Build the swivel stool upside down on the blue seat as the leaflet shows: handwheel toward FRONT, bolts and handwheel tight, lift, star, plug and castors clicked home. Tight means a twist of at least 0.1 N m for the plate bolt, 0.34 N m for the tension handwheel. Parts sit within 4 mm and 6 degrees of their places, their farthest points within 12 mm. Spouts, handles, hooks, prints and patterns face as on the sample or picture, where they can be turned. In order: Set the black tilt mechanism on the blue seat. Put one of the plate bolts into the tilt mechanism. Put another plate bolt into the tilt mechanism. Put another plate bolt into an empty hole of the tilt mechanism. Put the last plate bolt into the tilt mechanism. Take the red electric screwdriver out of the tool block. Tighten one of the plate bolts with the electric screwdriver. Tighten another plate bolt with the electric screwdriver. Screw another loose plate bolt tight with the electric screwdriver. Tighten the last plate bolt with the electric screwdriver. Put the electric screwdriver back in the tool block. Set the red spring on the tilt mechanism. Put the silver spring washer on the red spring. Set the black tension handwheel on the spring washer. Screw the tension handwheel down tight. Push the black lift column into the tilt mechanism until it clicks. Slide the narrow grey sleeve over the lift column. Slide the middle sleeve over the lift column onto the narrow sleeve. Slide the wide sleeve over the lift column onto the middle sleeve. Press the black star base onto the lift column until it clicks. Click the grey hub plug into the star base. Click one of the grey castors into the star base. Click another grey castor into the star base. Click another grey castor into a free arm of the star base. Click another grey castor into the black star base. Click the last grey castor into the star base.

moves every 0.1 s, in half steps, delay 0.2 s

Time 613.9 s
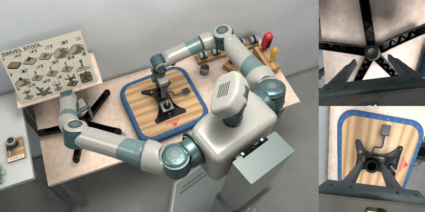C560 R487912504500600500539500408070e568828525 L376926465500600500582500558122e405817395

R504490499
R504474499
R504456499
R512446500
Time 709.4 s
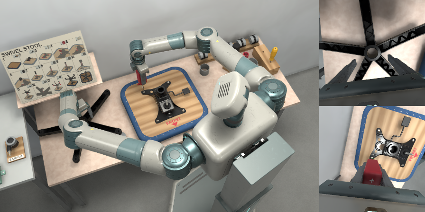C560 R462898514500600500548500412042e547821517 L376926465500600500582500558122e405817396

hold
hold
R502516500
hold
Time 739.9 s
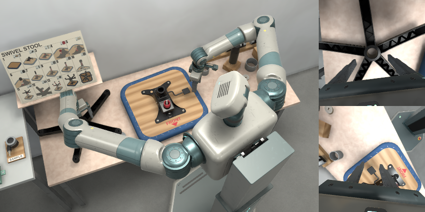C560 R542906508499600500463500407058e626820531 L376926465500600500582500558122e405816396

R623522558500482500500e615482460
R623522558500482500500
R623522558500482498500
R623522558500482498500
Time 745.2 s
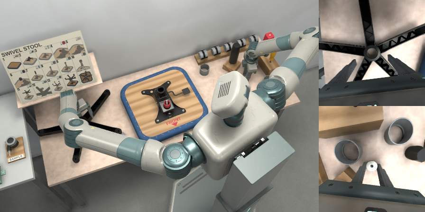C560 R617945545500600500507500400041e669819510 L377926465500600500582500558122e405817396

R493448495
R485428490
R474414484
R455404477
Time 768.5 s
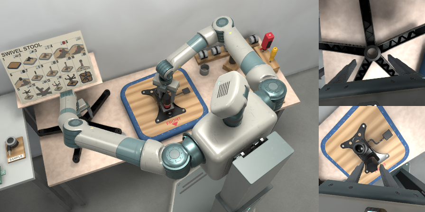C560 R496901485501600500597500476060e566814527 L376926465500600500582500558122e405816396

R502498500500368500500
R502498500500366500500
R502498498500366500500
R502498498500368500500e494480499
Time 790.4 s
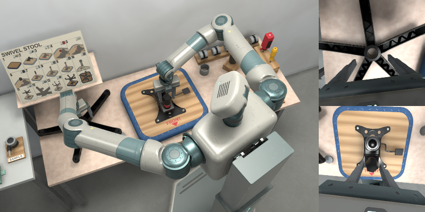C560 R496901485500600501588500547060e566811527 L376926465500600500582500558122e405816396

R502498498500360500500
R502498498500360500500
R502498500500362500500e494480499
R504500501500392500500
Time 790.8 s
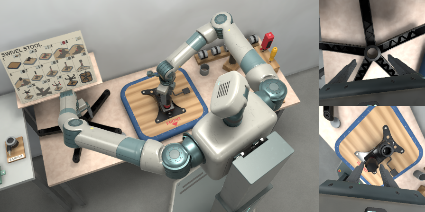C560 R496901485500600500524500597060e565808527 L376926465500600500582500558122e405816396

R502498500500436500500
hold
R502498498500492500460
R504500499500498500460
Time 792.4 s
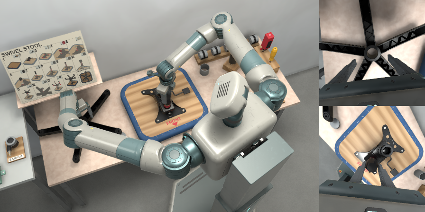C560 R496901485500600500562500578047e566809527 L376926465500600500582500558122e405816396

R504500499500634500500
R504500499500634498500
R502500498500634498500
R502500498500634500500e502520498
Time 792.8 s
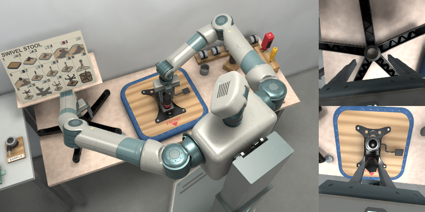C560 R496902485500600500600500500047e567813528 L376926465500600500582500558122e405816396

R502500498500634500500
R502500498500634500500
R502500498500634500500
R502500498500634500500
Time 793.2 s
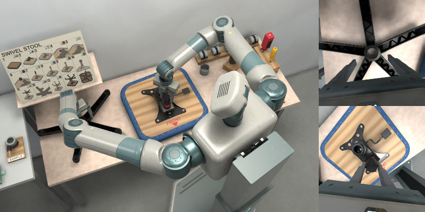C560 R496902485500600500576500435047e568817527 L376926465500600500582500558122e405816396

R502500498500634500500e506524499
R502500498500634500500
R502500498500634500500
R502500498500634500500
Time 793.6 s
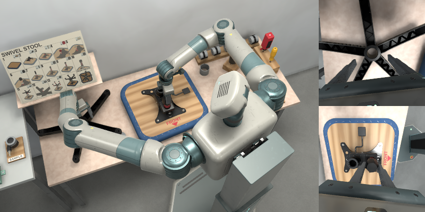C560 R496902485500600500506500400047e569821527 L376926465500600500582500558122e405816396

R502500498500634500500e505526497
R502500498500634500500
R502500498500634500500
R502500500500634500500
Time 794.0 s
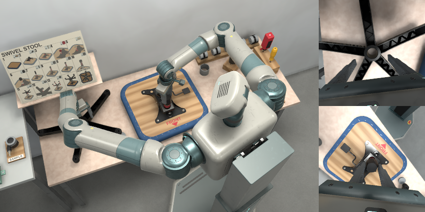C560 R496902485500600500432500427047e570825527 L376926465500600500582500558122e405816396

R502500500500632500500
R502500500500618500500e505524495
R502500500500594500500
R502500500500572500500
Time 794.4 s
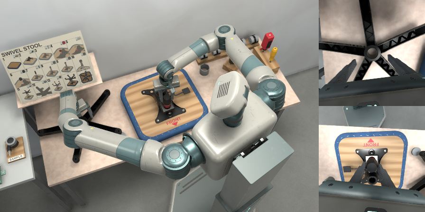C560 R496902485500600500400500497047e571830526 L376926465500600500582500558122e405816396

R502500500500562500500
R502500500500548500500
hold
hold
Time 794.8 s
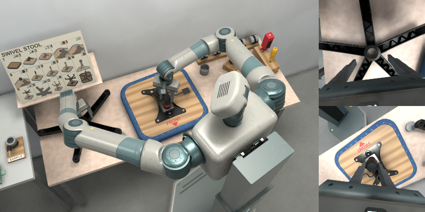C560 R496902485500600500408500540047e571833525 L376926465500600500582500558122e405816396

hold
hold
R505500495
R506500489
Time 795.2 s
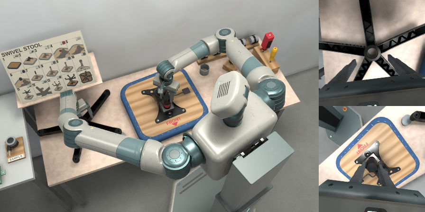C560 R496902485500600500411500546047e571833525 L376926465500600500582500558122e405816396

R509500477
R515500464
R519500452
R519500450
R514500458
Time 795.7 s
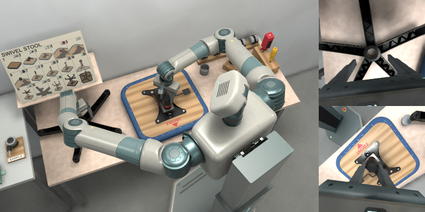C560 R497902481500600500412500548047e570834525 L376926465500600500582500558122e405816396

R511500467
hold
R506500489
hold
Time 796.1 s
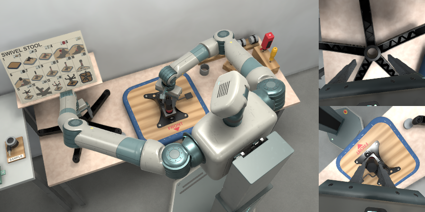C560 R499902477500600500413500549047e569835524 L376926465500600500582500558122e405816396

hold
R502498498500500500500
hold
hold
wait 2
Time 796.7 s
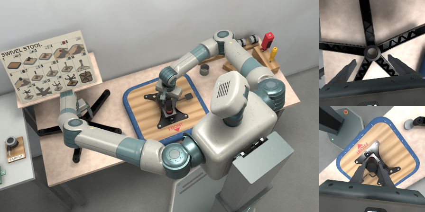C560 R499902476500600500412500548047e569835524 L376926465500600500582500558122e405816396

hold
hold
hold
R502498500500500500515
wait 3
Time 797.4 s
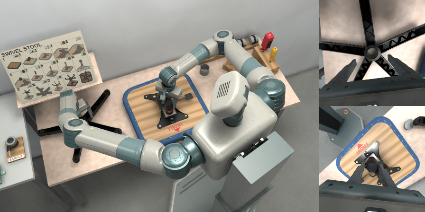C560 R499902476500600500412500548062e569835524 L376926465500600500582500558122e405816396

R502498498
R505494497500500502500
R505488493
R505476495
R505466497
R509460505
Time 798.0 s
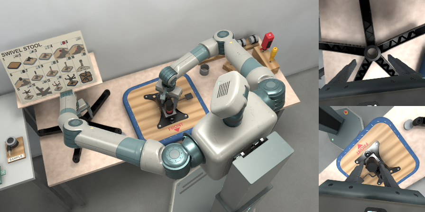C560 R499901476500600500412500548062e569834524 L376926465500600500582500558122e405816396

R520458515
R540462534500498500500
R559470551
R579480570
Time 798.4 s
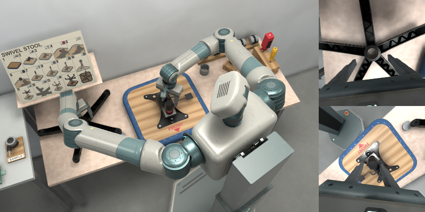C560 R501894477500600500412499548062e572830526 L376926465500600500582500558122e405816396

R591486580
R599490587e632474525
R602490590500498500508
R602490590
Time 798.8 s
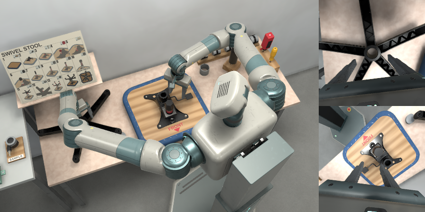C560 R516891491499600500412499548062e591827531 L376926465500600500582500558122e405816396

R602490590
R602492590
R602492590500498500500
R602492590
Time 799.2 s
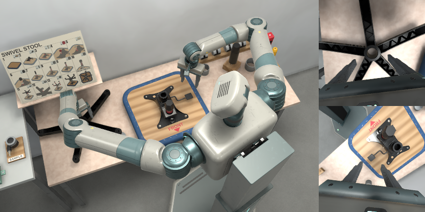C560 R531889505499600500412499547070e615823532 L376926465500600500582500558122e405816396

R602492590e615472476
R602490590e605470473
R602490590
R601490587500498498500
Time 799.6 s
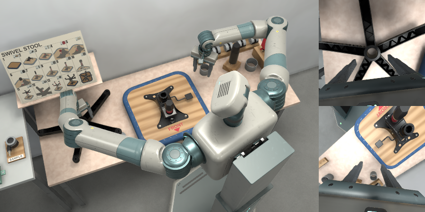C560 R549888521499600499411499546070e637818528 L377926465500600500582500558122e405816396

R601492587
R600492589
R602490590
R602490590502498500500
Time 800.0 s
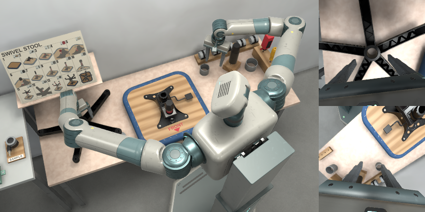C560 R566887537499600499411500545070e652815522 L377926465500600500582500558122e405816396

R601490587
R597492585e535484479
R589494580e527486484
R573500565
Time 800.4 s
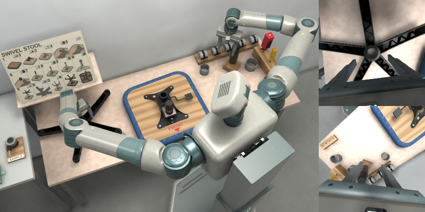C560 R584886553499600499410500544070e662812516 L377926465500600500582500558122e405816396

R558506549
R534508529
R518506515
hold
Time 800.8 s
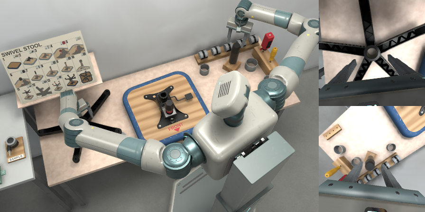C560 R596886564499600499410499544070e665811514 L377926465500600500582500558122e405816396

R502500498
hold
hold
hold
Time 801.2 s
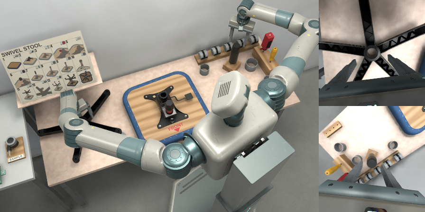C560 R597887565499600500410499544070e666811514 L377926465500600500582500558122e405816396

hold
hold
R498498498
R497496495
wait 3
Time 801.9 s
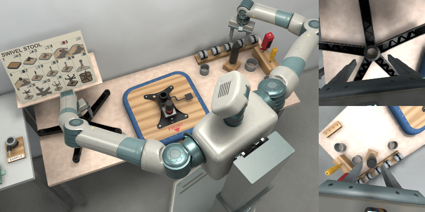C560 R597887565499600500410500544070e665811514 L377926465500600500582500558122e405816396

R500502498
R500508498
R500524498
R501540496500500498500
R501562496
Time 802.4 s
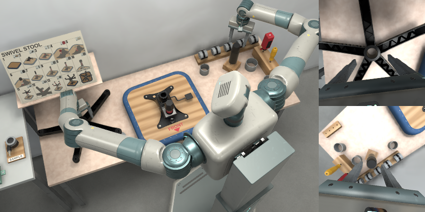C560 R597889565499600500410500544070e665811514 L377926465500600500582500558122e405816396

R499578496
R498586498
R500584498
R502572498
